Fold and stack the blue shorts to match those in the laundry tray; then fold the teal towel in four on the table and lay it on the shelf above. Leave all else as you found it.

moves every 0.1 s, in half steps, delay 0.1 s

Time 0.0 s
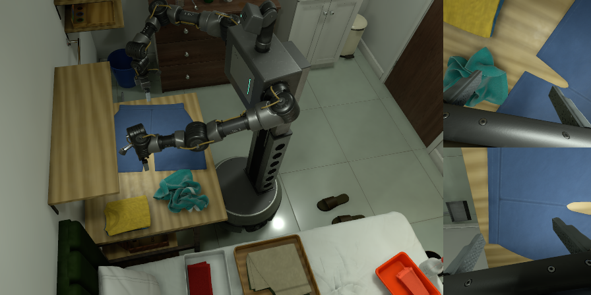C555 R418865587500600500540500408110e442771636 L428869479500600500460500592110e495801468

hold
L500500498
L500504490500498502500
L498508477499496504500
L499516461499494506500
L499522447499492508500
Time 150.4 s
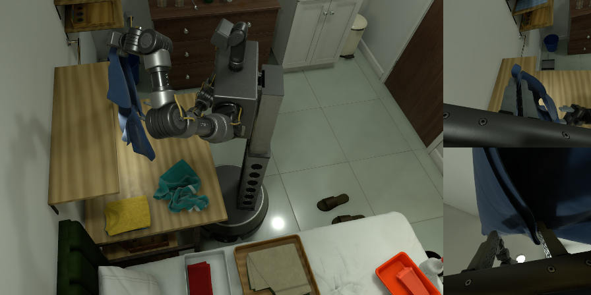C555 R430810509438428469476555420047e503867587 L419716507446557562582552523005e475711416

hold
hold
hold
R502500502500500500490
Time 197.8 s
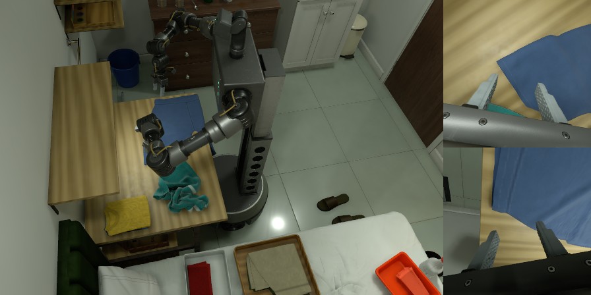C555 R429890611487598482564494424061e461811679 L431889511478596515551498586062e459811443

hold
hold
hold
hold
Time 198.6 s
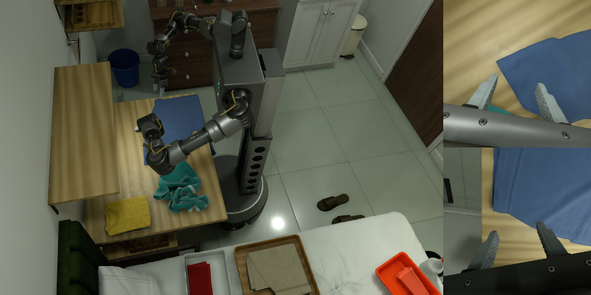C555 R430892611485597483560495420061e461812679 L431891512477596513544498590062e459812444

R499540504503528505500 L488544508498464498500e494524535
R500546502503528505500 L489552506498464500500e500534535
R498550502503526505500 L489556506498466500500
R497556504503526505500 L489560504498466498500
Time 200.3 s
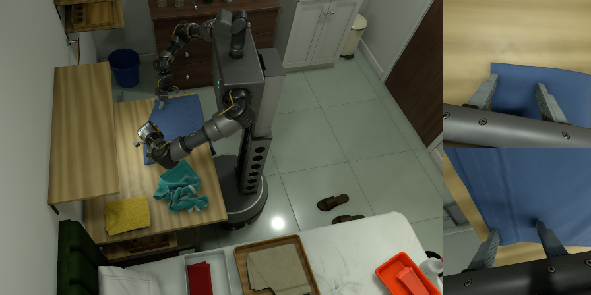C555 R429918613476597494525500403061e467827673 L425918515476597499496500600062e461828461

L498504500500500500497
R500504498 L498504500
R500506498500500498497 L500506500
R498506500 L500506500500500500496
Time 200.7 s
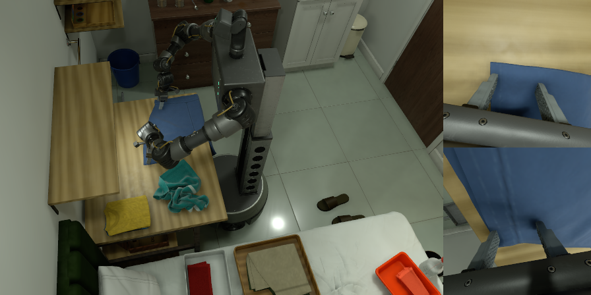C555 R429919613476597494525500403061e467828672 L424919515476597499496500600059e461828461

R498506500500500500500
L500506500500500500503
hold
hold
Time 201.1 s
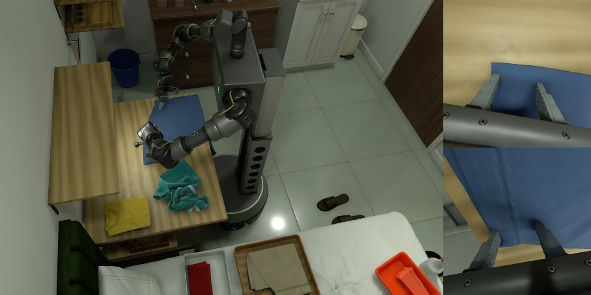C555 R428919613476597494525500403058e466828672 L424919515475597499496500600057e461828462

hold
R498504500500500500503
hold
hold
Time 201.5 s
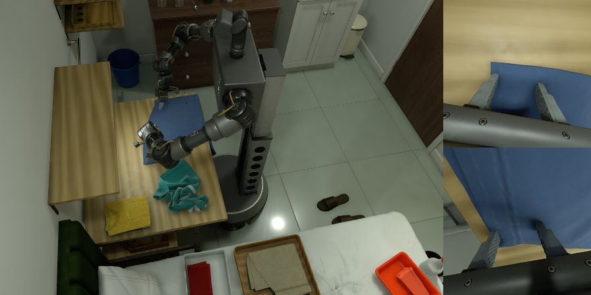C555 R428919613476597495525501403061e466828672 L424919515475597499496500600060e461828462

R500504500498500500497
hold
hold
hold
R500504498500500498490 L500506500500500498490
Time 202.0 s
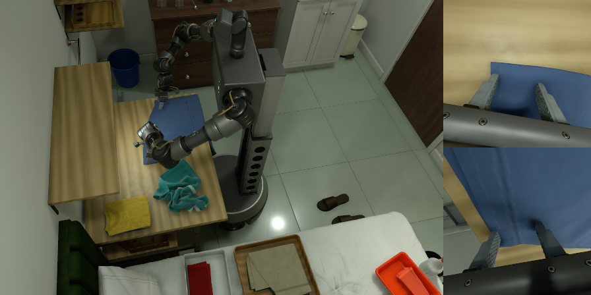C555 R428919613476597494525500403058e467828672 L424919515475597499495500600060e461828462

R501506496500500498490 L500506502500500498490
R501506492500500500492 L499506506502500500490
R502504490 L499506508502500500490
R502504490498500500490 L501506508500500500490
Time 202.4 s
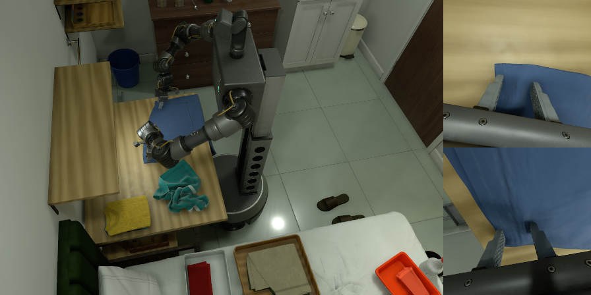C555 R429919612476597495525501403041e466828671 L424919516476597499496500600045e461828462

R502506488498500498490 L500506510
R502506490498500498493 L500506510500500500490
R502506488 L500506512
R502504490500500500490 L498506510502500498490
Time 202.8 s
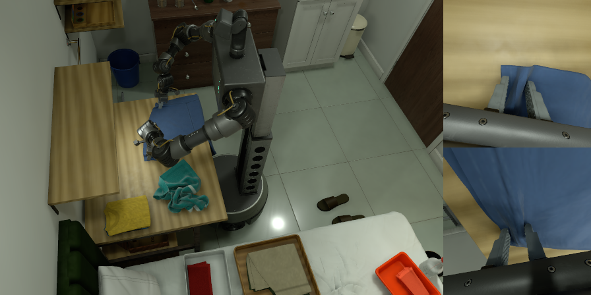C555 R429919610477597494525500403024e465829670 L424919518475597498496501600025e460828464

R502504488500500500490 L498506510502500498490
R502506490500500500493 L499506508500500500492
R502506488 L500506510500500500492
R501506492498500500495 L500506510
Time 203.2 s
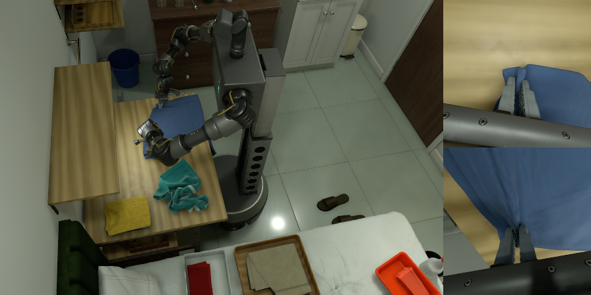C555 R430919608476597494525501403007e465830669 L424919519476597499496500600006e460828466

R502504490 L500506512
R502506490 L498506510
R501506492 L499506506
hold
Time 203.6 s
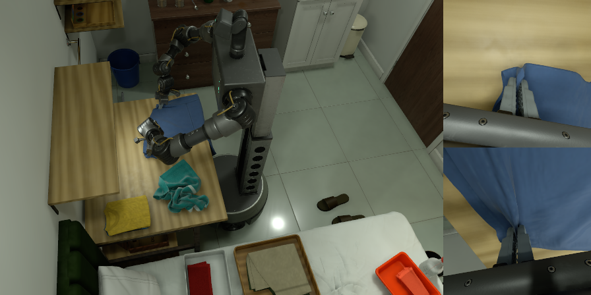C555 R430919607476597494525500403004e465831668 L424919521476597499496500600006e460829468

R501504496
hold
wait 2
R490496498498498500500 L490496500500500502500
R478488496496498501500 L478486498499502504500
